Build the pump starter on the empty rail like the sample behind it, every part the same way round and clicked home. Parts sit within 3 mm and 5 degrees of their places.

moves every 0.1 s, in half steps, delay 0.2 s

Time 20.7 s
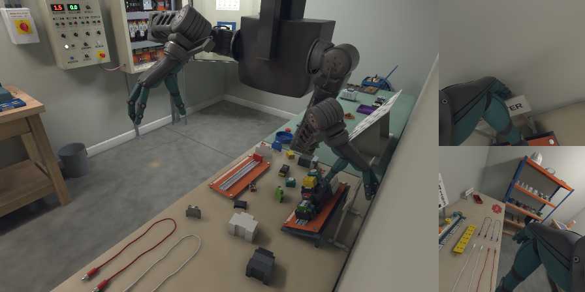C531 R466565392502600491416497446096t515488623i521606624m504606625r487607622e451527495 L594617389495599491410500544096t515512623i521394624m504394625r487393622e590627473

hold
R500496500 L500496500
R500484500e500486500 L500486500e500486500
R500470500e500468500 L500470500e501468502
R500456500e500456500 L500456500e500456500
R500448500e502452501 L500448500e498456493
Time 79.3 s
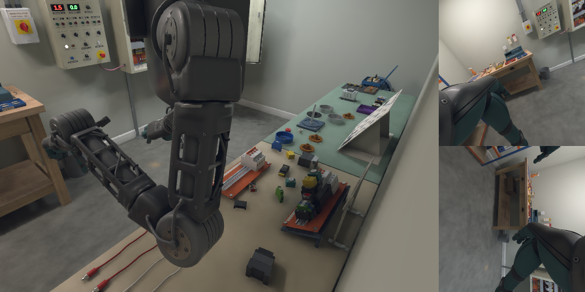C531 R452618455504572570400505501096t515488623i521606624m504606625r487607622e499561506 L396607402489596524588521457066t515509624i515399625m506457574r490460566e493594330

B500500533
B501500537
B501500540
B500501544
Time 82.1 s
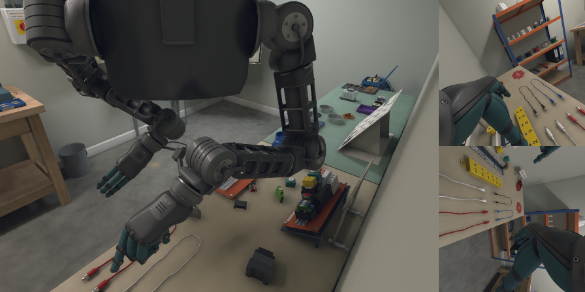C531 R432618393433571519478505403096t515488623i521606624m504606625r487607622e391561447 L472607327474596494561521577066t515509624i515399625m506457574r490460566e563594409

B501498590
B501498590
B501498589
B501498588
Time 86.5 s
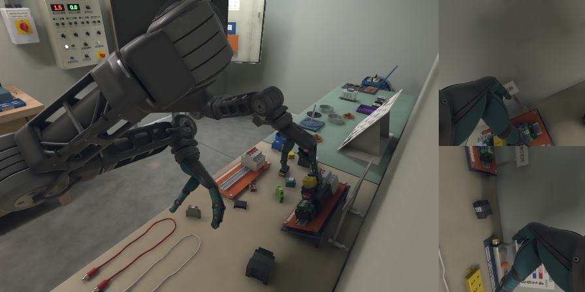C531 R488618362473572436594505465096t515488623i521606624m504606625r487607622e426561330 L565612406512599489411516542053t515500624i515407627m506457574r490460566e483596489

L549540591515458500500t500501500i500496498m500500501r500500501
L551542593514460502500i500495498m500500501r500500501
L553544594513462504500i500492497r500500501
L553544594513464504500i500500499
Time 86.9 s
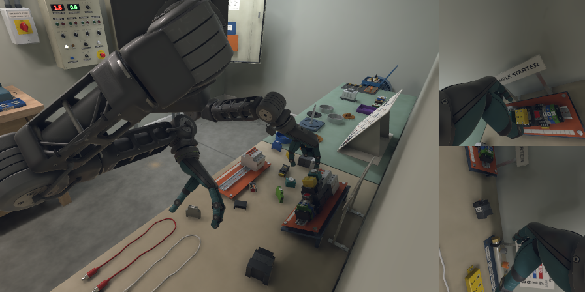C531 R488618362473572436594505465096t515488623i521606624m504606625r487607622e426561330 L575620425513599504402512514048t515495625i515407626m506457574r490460566e481596488

L553544594513466504500e522498504
L552544596512466503500e526498503
L552544596511464505500e530498498
L551544593510464507500
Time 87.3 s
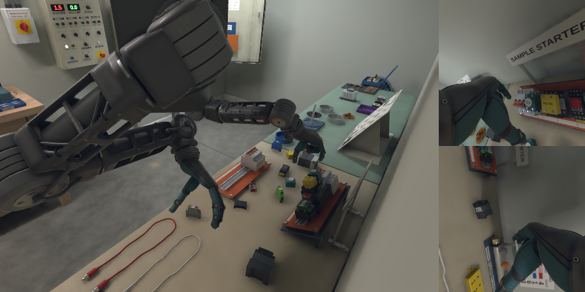C531 R488618362473572436594505465096t515488623i521606624m504606625r487607622e426561330 L586630446507599515401508490053t515500624i515407625m506457574r490460566e485596488

L553544592510464507500
L553546594510464507500e558490502
L551546593512460510500e570484509
L553544594512458510500e583476509
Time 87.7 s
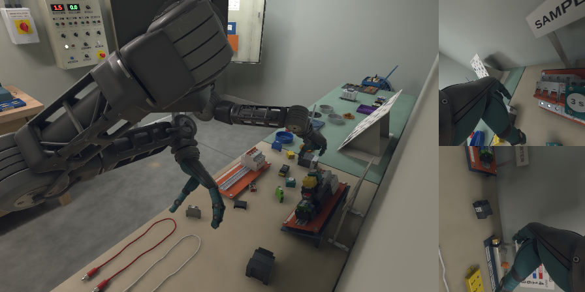C531 R488618362473572436594505466096t515488623i521606624m504606625r487607622e426561330 L598641468494597524408504461053t515500624i515407625m506457574r490460566e494595487

L551544585509454513500e598466507
L548544582508450515500e607456497
L542536572510450515500
L531530554508454515500
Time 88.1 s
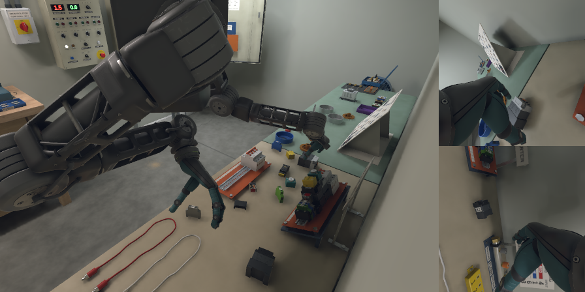C531 R488618362473572436594505466096t515488623i521606624m504606625r487607622e426561330 L608651486476593526426500432053t515500624i515407625m506457574r490460566e514588488

L518522532506466510500
L509512519502480507500
L502506509501490504500
hold
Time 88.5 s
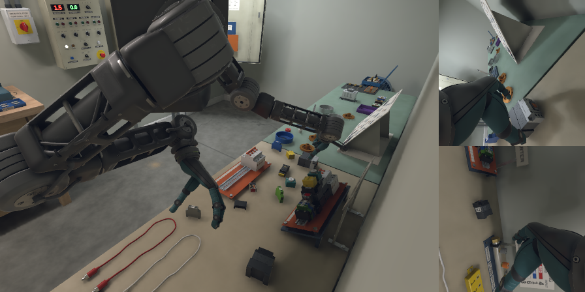C531 R488618362473572436594505466096t515488623i521606624m504606625r487607622e426561330 L611654492464591523442498419053t515500624i515407625m506457574r490460566e529579480

hold
hold
Li500499500
Lt500503500i501496500m499499511r500501505
Lt500507500i503492500m499490532r499499525
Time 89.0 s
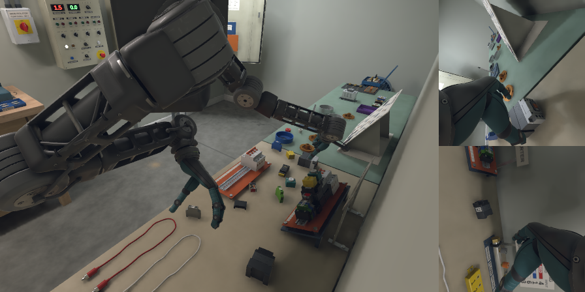C531 R488618362473572436594505465096t515488623i521606624m504606625r487607622e426561330 L611654492463590523443498418053t515500624i515407625m506457574r490460566e530579479

Lt500511499i505491499m498462546r498473550
Lt500509498i505492499m499441537r498445549
Li502495499m499448518r498437527
Lm500475502r500463506
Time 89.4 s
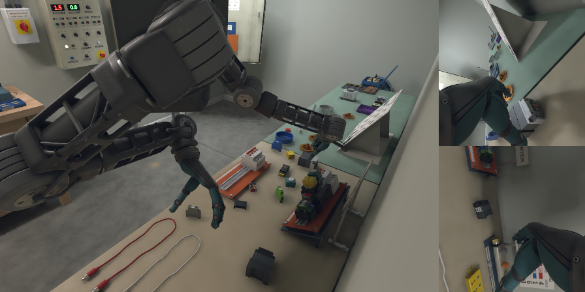C531 R488618362473572436594505465096t515488623i521606624m504606625r487607622e426561330 L611654492463590523443498418077t515509624i519398625m505435617r489449607e530579479

Lt500501500m500491499r500483498
Lr500493499
L500502500t500492501i501504501m500505500r500503499
L502506501501500498500t500490501i501512501m500512500r500511500
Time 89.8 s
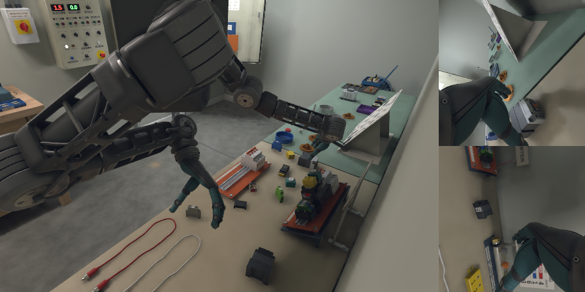C531 R488618362473572436594505465096t515488623i521606624m504606625r487607622e426561330 L611654492463590523443498418096t515513623i520394624m504395625r488396622e530579479

L502514499t500492501i500507501
L503528497501502498500t500494500i500505500r500505500
L505540497t500495501m500501500
L505542497t501483501i500509501m500504500
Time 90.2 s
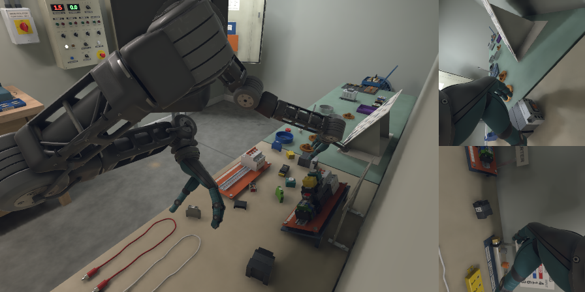C531 R488618362473572436594505465096t515488623i521606624m504606625r487607622e426561330 L611657492464590523443498418083t515503624i521403625m504406625r488406622e531578478

L502538499t500495500i500502500m500502500
L500526500t500503499m499500500
L500516500i500498499m500498500
hold
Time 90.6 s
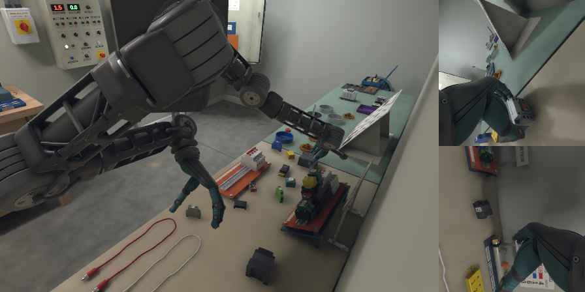C531 R488618362473572436594505465096t515488623i521606624m504606625r487607622e426561330 L611665492464590523443499418071t515494625i521408626m504409625r488406622e537573472

Lt500502500
hold
hold
hold
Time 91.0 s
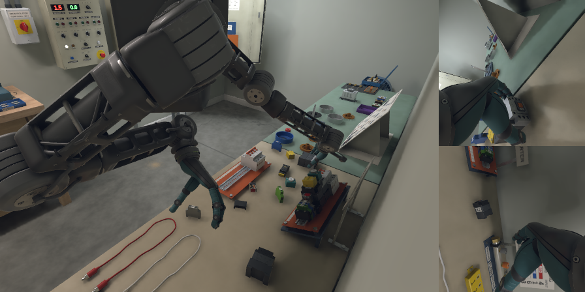C531 R488618362473572436594505465096t515488623i521606624m504606625r487607622e426561330 L612666492465591523443499418077t515499624i521407625m504407625r488406622e538572471

Lt500494500i500506500m500505500r500504500
hold
Lt500494500i500506500m500505500r500505500
Lt500495500i500506500m500505500r500505500
Lt500495500i500506500m500505500r500505500
Lt500495500i500506500m500505500r500505500
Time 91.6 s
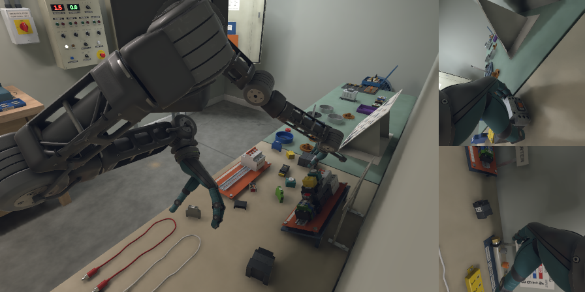C531 R488618362473572436594505465096t515488623i521606624m504606625r487607622e426561330 L612666492465591523443499418065t515493624i521414625m504412625r488411622e538572471

Lt500495500i500501500m500505500r500505500
Lt500501500i500499500m500505500r500505500
Lt500495500i500503500m500501500r500506500
Lt501475496i500515499m500506499r500503500
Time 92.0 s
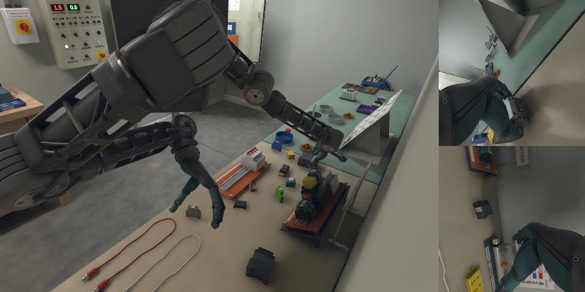C531 R488618362473572436594505465096t515488623i521606624m504606625r487607622e426561330 L612666492465591523443499418057t515490624i521417625m504418625r488418622e538572471

Lt503456489i499524496m500511498r500505499
Lt504451484i499527494m500514497r500507499
L500498500t504450482i499530493m500516496
L500494500m500517496
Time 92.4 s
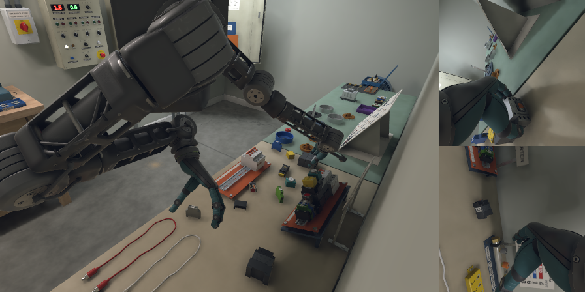C531 R488618362473572436594505465096t515488623i521606624m504606625r487607622e426561330 L612666492465591523443499418053t515487624i521419625m504419625r488419622e538572471

L498488499501502498500
L500474500501504498500r501508499
L498466499500512500500
L495462495500526500500
